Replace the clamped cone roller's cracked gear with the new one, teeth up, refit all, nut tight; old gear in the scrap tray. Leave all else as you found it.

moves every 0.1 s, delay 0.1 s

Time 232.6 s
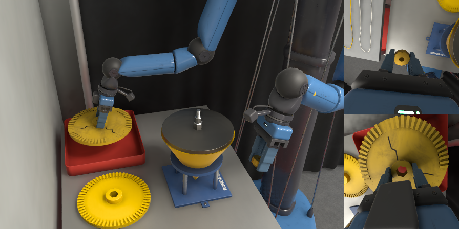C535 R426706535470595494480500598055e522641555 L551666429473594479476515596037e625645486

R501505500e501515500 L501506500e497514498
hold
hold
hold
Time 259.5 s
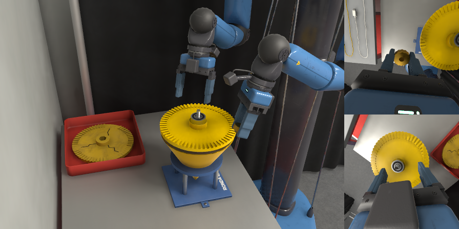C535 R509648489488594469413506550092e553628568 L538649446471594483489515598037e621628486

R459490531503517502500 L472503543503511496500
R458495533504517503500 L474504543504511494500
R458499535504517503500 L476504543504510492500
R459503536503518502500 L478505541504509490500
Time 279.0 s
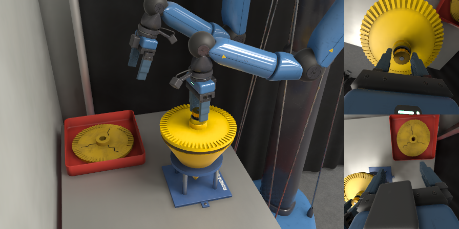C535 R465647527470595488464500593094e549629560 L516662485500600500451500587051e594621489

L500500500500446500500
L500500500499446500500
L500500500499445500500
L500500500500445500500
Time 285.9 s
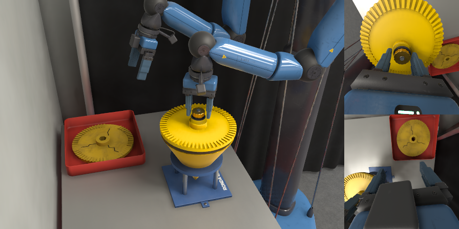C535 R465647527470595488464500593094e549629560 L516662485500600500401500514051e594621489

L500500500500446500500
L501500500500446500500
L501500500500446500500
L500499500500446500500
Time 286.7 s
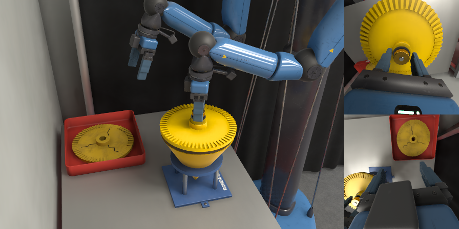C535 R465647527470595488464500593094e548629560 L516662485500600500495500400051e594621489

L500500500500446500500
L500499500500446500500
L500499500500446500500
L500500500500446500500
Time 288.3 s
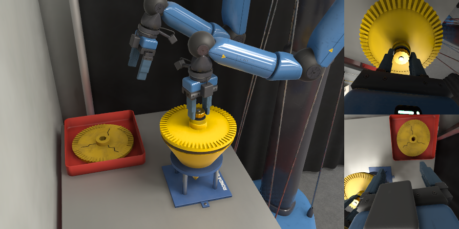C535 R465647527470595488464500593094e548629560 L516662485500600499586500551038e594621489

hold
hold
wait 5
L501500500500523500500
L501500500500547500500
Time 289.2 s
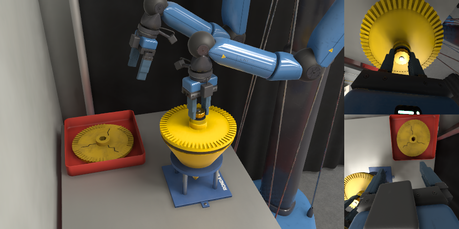C535 R465647527470595488464500593094e548629560 L516662485500600500588500547037e594621489

L501500500500554500500
L501500500500554500500
L501500500500554500500
L501499500500554499500
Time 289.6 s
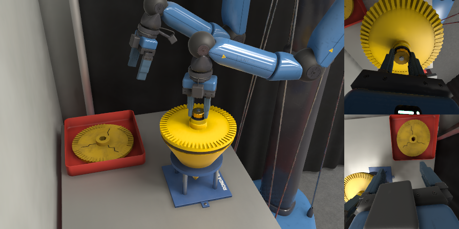C535 R465647527470595488464500593094e548629560 L516662485500600500595500467037e594621489

L501499500500554499500
L501499500500554500500
L501499500500554499500
L501499500500554499500
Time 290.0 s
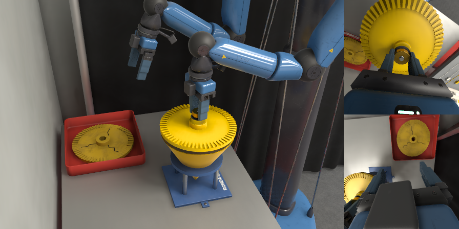C535 R465647527470595488464500593094e548629560 L516662485500600500540500408037e594621489

L501499500500554500500
L501499500500554500500
L501499500500554500500
L501499500500554500500
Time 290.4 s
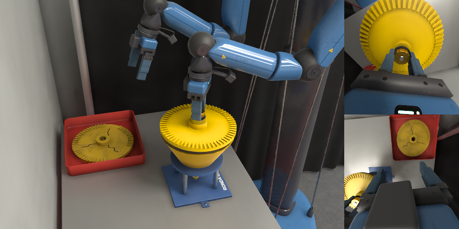C535 R465647527470595488464500593094e548629560 L516662485500600500459500409037e594621489

L501499500500554500500
L501499500500555500500
L501499500500554500500
L501499500500554500500
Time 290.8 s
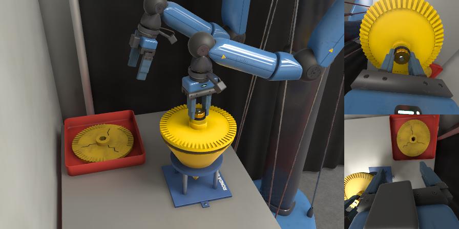C535 R465647527470595488464500593094e548629560 L516662485500600500405500469037e594621489

L501499500500554500500
L501499500500554500500
L501499500500554500500
L501499500500555500500
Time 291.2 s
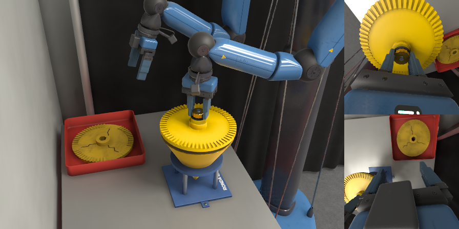C535 R465647527470595488464500593094e548629560 L516663485500600500412500548037e594621489

L501499500500556500500
L502499500499553499500
L502499500500533500500
L501499500500512500500
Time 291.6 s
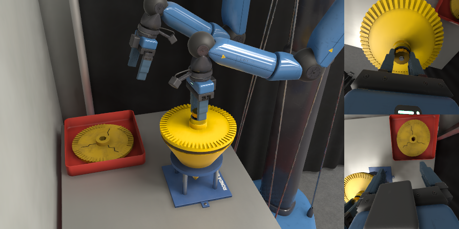C535 R465647527470595488464500593094e548629560 L516662485500600500469501595038e594621489

hold
hold
hold
L501499500500502500524
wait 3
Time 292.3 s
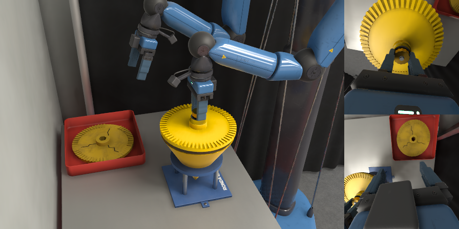C535 R465647527470595488464500593094e549629560 L516662485500600500473500596037e594621489

hold
hold
L499498500
L499489500
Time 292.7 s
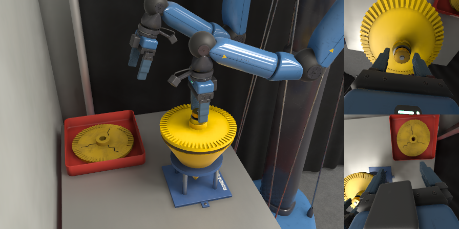C535 R465647527470595488464500593094e549629560 L516662485500600500474500597061e594621489

L500480500500499501532
L502479497500496505500
L504483493500492508500
L512488486500489508500
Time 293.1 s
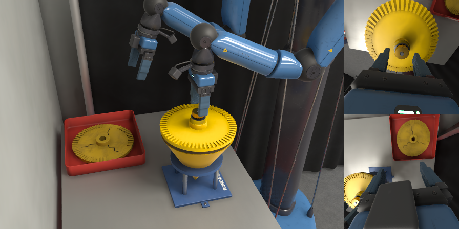C535 R465647527470595488464500593094e549629560 L516655485497600500472499596061e594621489

L519492479499487507500
L522494474499485506500
L523494472500485506500
L523494472500485506500
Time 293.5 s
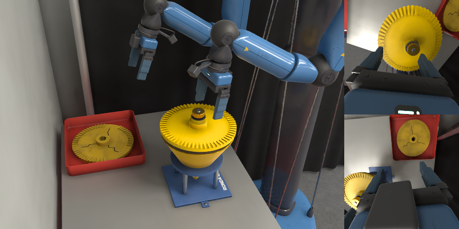C535 R465647527470595488463500593094e548629560 L523651476486599497453496588093e604625487

L523494473500485506500
L523494473500485506500
L523494473499485506500
L522494474499485505500
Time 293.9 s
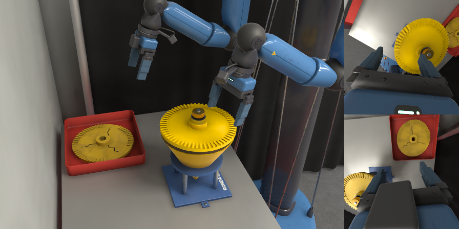C535 R465647527470595488464500593094e548629560 L534648464477597494435490575093e616627486

L521494476500486505500
L516495480500489504500
L512497486499492503500
L506498493
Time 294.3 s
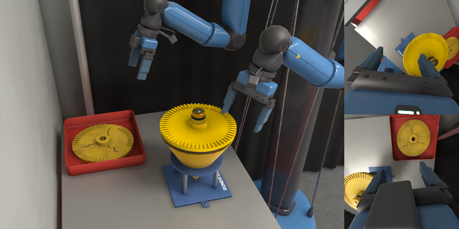C535 R465647527470595488464500593094e548629560 L542646453471595488422484561093e624628488

hold
hold
L500500500
hold
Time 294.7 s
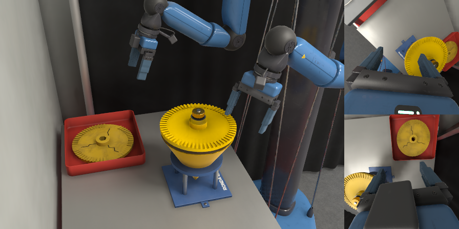C535 R465647527470595488464500593094e548629560 L544646451470595486420483558093e625629488

hold
hold
hold
hold
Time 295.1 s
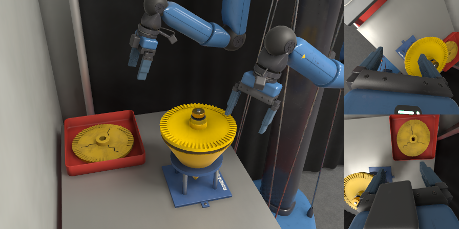C535 R465647527470595488464500593094e548629560 L544646451471595486420484558093e625629488

hold
hold
hold
hold
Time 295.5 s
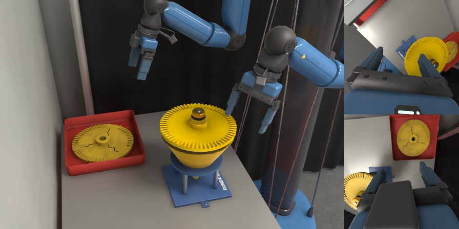C535 R465647527470595488464500593094e549629560 L544646451471595486420484558093e625629488

done
